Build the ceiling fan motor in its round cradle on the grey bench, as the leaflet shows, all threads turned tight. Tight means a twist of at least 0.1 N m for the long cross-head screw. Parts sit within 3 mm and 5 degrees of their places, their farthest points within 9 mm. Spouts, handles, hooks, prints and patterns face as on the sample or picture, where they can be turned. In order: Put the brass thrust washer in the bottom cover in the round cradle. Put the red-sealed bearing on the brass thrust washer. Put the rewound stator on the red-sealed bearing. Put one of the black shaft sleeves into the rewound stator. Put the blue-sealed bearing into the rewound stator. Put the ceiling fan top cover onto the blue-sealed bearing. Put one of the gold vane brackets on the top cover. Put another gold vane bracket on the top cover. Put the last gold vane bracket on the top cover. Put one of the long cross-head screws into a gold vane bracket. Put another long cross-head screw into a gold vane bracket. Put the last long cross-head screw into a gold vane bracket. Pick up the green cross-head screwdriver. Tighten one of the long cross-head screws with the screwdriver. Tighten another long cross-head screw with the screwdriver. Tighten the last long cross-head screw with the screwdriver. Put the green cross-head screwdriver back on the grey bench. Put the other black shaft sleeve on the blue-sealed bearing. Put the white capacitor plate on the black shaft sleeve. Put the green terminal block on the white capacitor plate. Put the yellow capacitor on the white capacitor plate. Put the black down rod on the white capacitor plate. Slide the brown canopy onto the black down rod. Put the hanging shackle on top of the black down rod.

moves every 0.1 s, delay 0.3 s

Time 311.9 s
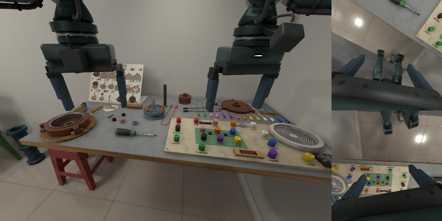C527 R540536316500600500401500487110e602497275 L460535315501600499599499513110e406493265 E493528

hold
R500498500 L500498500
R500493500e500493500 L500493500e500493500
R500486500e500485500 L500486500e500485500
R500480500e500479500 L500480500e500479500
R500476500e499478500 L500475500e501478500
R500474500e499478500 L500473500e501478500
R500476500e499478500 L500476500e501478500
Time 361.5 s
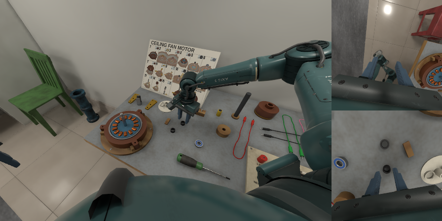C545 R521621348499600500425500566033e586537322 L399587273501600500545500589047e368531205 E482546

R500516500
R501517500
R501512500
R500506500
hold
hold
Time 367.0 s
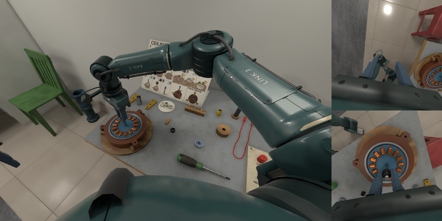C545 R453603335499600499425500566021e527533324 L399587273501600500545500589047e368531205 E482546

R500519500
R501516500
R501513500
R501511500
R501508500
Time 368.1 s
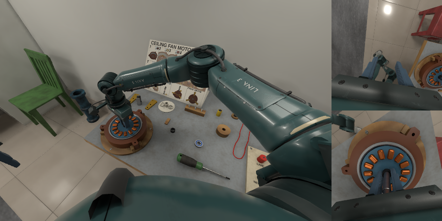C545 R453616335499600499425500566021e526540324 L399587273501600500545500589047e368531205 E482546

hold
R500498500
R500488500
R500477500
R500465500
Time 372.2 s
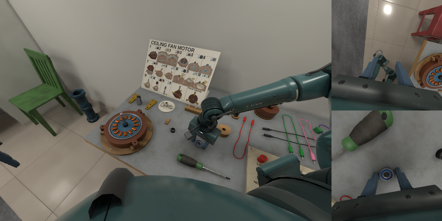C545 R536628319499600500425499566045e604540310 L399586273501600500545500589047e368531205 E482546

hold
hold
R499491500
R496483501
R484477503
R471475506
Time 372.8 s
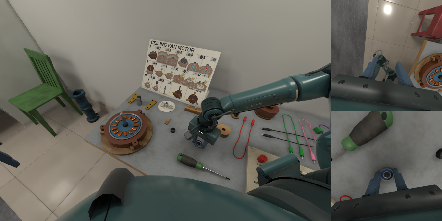C545 R536628319499600500425499566033e604540310 L399586273501600500545500589047e368531205 E482546

R461475509
R455477510e459487525
R454479509e456486523
R453479510
R453479510
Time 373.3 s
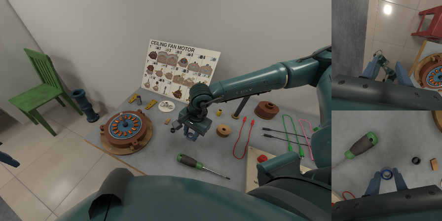C545 R520614322499600500425500566033e592534318 L399586273501600500545500589047e368531205 E482546

R453480509
R453480509
R453479510
R453479510
R453479510e455489501
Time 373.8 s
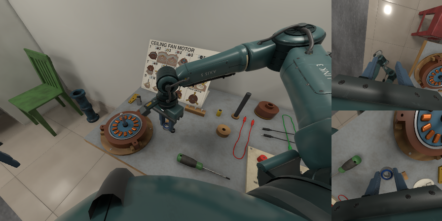C545 R498605326499600500425500566033e573530325 L399587273501600500545500589047e368531205 E482546

R453479510e455491499
R452479510e455495497
R453481509e455496494
R456485509e457498492
R463493508
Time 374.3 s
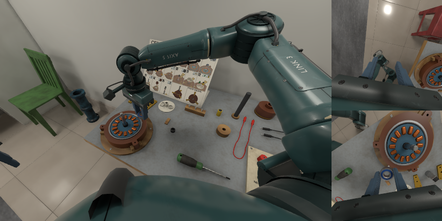C545 R473593331499600499425500566033e550525327 L399586273501600500545500589047e368532205 E482546

R473503506
R485511504
R494512502
R499508501
hold
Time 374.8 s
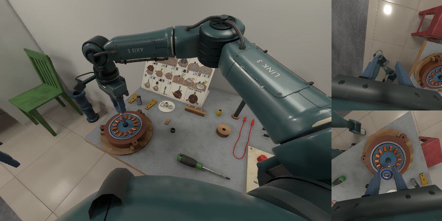C545 R454590335499600499425500566033e529526324 L399587273501600500545500589047e368531205 E482546

hold
hold
R501504500
R501508501
R501510501
R500510500
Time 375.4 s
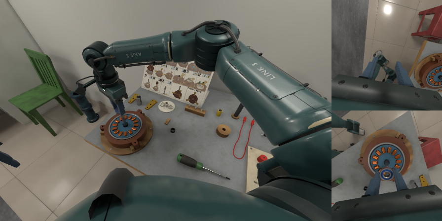C545 R453593335499600499425500566033e528528324 L399587273501600500545500589047e368531205 E482546

R500511500
R500512500
R500512500
R500511500
R500507500
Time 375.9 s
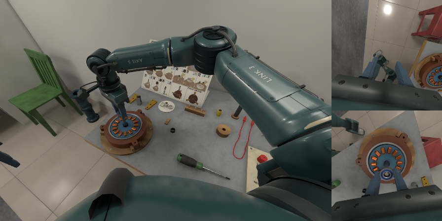C545 R453598335499600499425500566033e528530324 L399587273501600500545500589047e368531205 E482546

hold
hold
hold
R500506500
R500512500
R500517500
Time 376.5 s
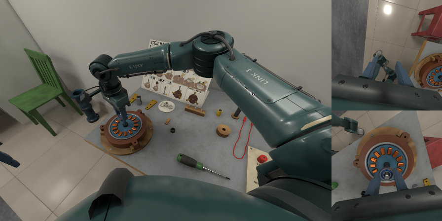C545 R453602335499600499425500566033e527532324 L399587273501600500545500589047e368531205 E482546

R500518500
R500516500
R500512500
hold
hold
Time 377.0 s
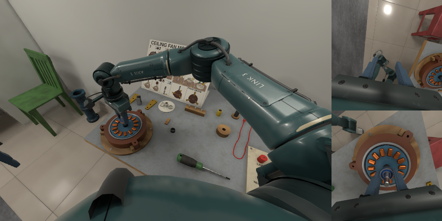C545 R453608335499600499425500566033e527536324 L399587273501600500545500589047e368531205 E482546

hold
R500503500
R500501500500500500510
R500500500500500500509
hold
hold
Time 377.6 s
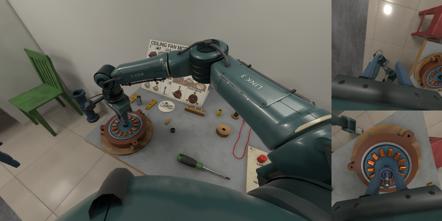C545 R453609335499600499425500566034e526537324 L399587273501600500545500589047e368531205 E482546

R500499500
R500496500
R500493500
R500492500
R501493500
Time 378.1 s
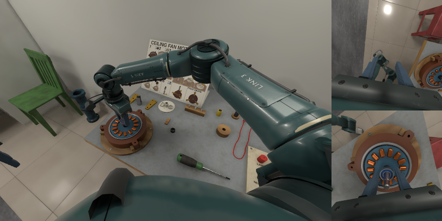C545 R453609335499600499425500566042e527537324 L399587273501600500545500589047e368531205 E482546

hold
hold
hold
R500500500500500500478
hold
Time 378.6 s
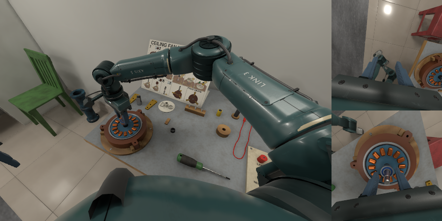C545 R453606335499600499425499566042e527535324 L399587273501600500545500589047e368531205 E482546

hold
hold
hold
hold
R500502501
R500506500
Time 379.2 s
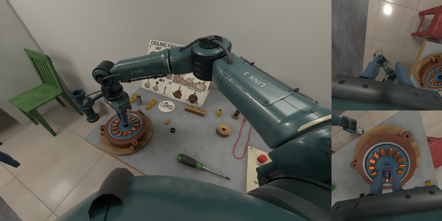C545 R453606335499600499425499566020e527535324 L399587273501600500545500589047e368531205 E482546

R500510500
R499511500
R500516500
R500521500
R500525500
R500529500
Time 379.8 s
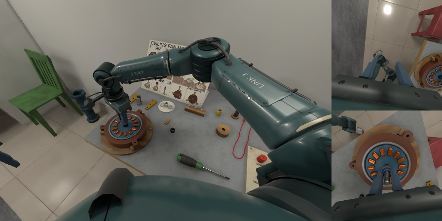C545 R453607336499600500425499566020e527536325 L398586274500600500545500589047e368531206 E482546

R500528500499500499500
hold
hold
hold
R500522500
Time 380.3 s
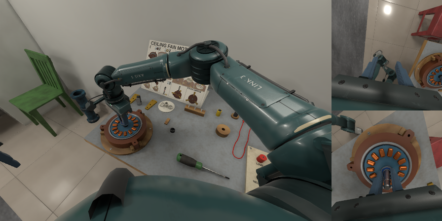C545 R453610336498600500425499567020e526537325 L398587274500600500545500589047e367531206 E482546

R500525500
hold
hold
hold
R500514500
R500504500499500500510
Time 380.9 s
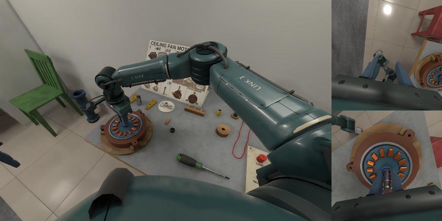C545 R453611336499600500425499567020e526538325 L398586274500600500545500589047e367532206 E482546

R500489500
R499472500500500500500
R499459499
R501459499
R509467501500501500500
R518477502500502500500
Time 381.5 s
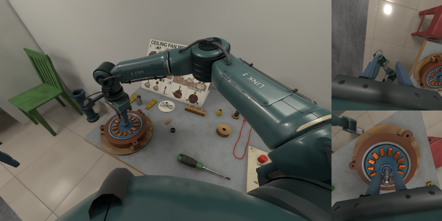C546 R453605335499600499425500567030e527535324 L399586273501600500545500589047e368531205 E482546

R533489502500503500500e533486506
R545498502500505500500
R551507503500506500500
R552512503500506500500
R552512503500506500500
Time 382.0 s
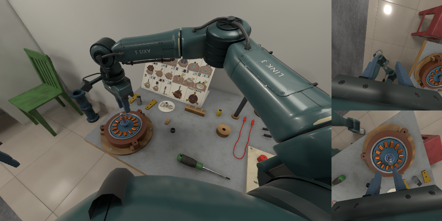C545 R461590336499600500427499568030e536526326 L399586273501600500545500589047e368531205 E482546

R551509503499506499500
R548504502499506499500
R543501502500505500500
R531499502500504500500
R519498501
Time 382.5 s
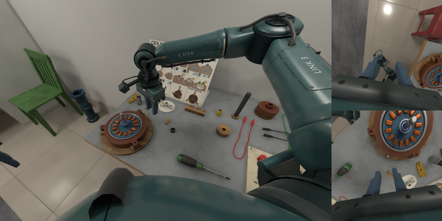C545 R488594338498600500435499576030e562526327 L399586273501600500545500589047e368531205 E482546

R508499500e507495497
Re501496499
hold
hold
hold
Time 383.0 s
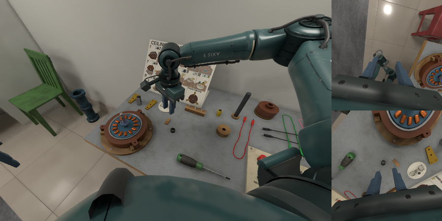C545 R502594339499600500439499580030e576525324 L399586273501600500545500589047e368531205 E482546

hold
B499499500
B495495500
B489489500
B482483500
B477478500
B473473500
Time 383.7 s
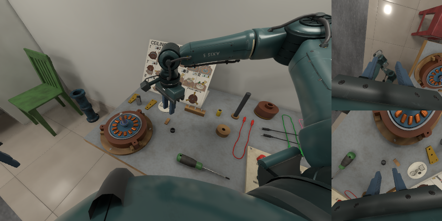C546 R502594338499600500439499580030e576525324 L399587273501600500545500589047e368531205 E482546

B469469500
B466466500
B463464500
B462463499
B462464499
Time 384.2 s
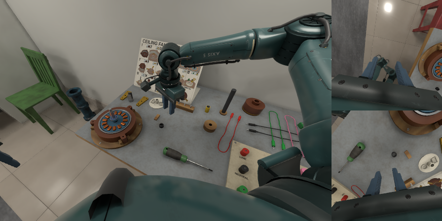C546 R502594339499600500439499580030e576525324 L399587273501600500545500589047e368531205 E482546

B463464500
B465466500
B468468500
B471472500
B475476500
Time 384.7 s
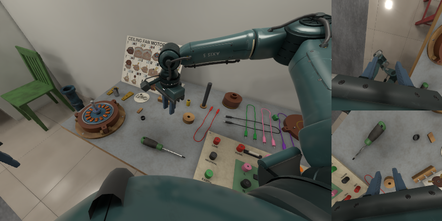C545 R502594339499600500439499580030e576525324 L399587273501600500545500589047e368531205 E482546

B481481500
B486486500
B492492500
hold
hold
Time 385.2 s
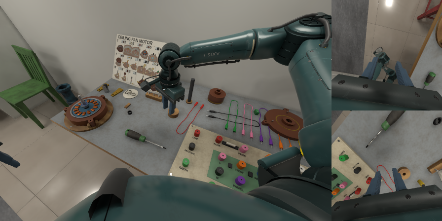C545 R502594339499600500439499580030e575525324 L398587273500600500545500589047e368531205 E482546

hold
hold
hold
R510503501500501500500
R521508501500502500500
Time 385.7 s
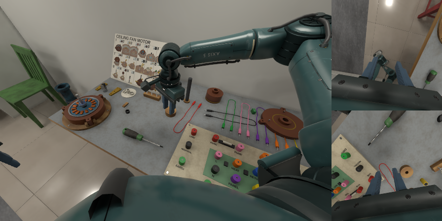C546 R502594339499600500439499580030e576525324 L399587273501600500545500589047e368531205 E482546

R536512502500504500500
R546513503500506500532
R552511503500506500500
R553508503500506500500
R552506503500506500500e540506472
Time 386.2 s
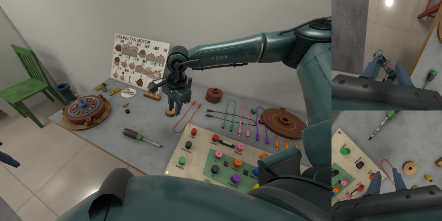C545 R510597339499600500442499581030e583527322 L399587273501600500545500589047e368531205 E482546

R552505503500506499500
R553504503500506499500
R553504504500506500500
R553504504500506500500
R553504504500506499500
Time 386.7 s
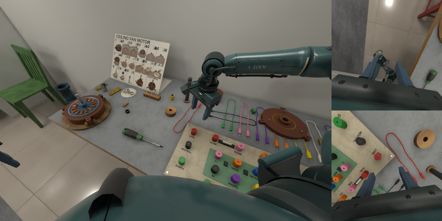C545 R538601341499600501452499587062e605531308 L399587273501600500545500589047e368531205 E482546

R553504504500507499500
R552505503500507500500
R553505503500506500500
R553505503500506499500
R553504503500506499500
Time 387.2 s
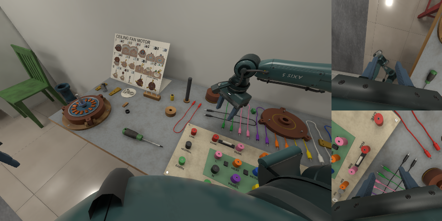C545 R567603343499600501462499592062e620538290 L399586273501600500545500589047e368531205 E482546

R553504504500506500500
R553504504500506500500
R553505504500506500500
R553505504500506499500e502505490
R554504504500507499500e501504494
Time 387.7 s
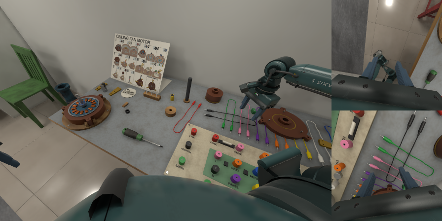C545 R595605345500600501473499596062e627542276 L399586273501600500545500589047e368531205 E482546

R554504503500507500500e500503498
R553504503500506500500e500499501
R552505504500506499500e497499506
R551506504500506499500
R542510503500505499500
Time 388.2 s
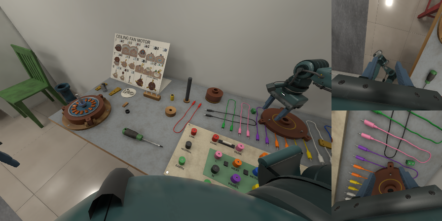C545 R624608347499600501484499599062e628544272 L399586273501600500545500589047e368531205 E482546

R532515502500504499500
R518517502
R508515501
R501509500
hold
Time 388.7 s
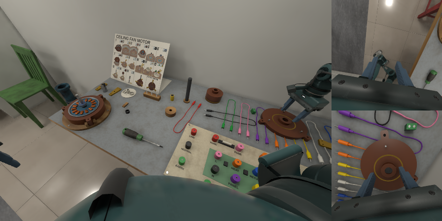C545 R647613348500600500494500600062e626543277 L399587273501600500545500589047e368531205 E482546

R500500500
hold
hold
R500504501
R500509502
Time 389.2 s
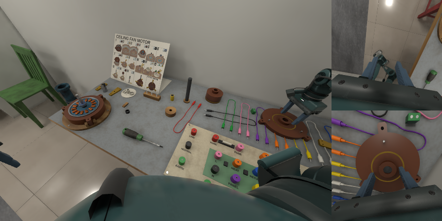C545 R649617349500600500494500600062e625542279 L399587273501600500545500589047e368531205 E482546

R500513502
R500514501501500500500
R500511500
R500508500
hold
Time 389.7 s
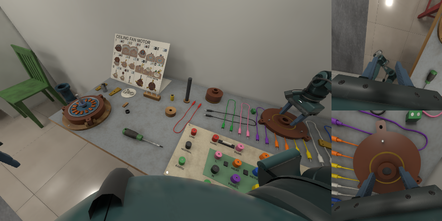C545 R649620349501600500494500600062e625542281 L399587273501600500545500589047e368531205 E482546

hold
hold
R499500500500500500460
R499500500500500500460
R500500500500500500460
